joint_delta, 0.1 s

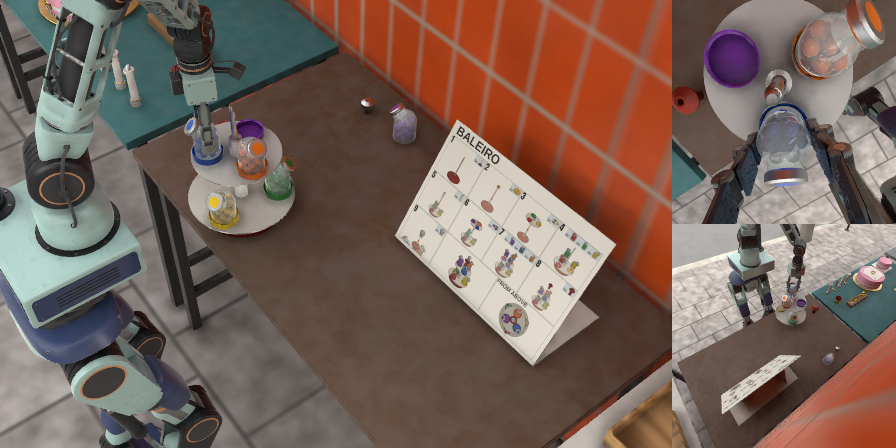R joints 18 20 43 129 -21 38 60, 361 130 234, -1 0 -100, -33 -94 0, 54. Torso joints 406. Base. Camera -202 -1103 1463, 39 53 -75, 81 -59 0

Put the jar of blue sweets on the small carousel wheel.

R492506493503491491509490
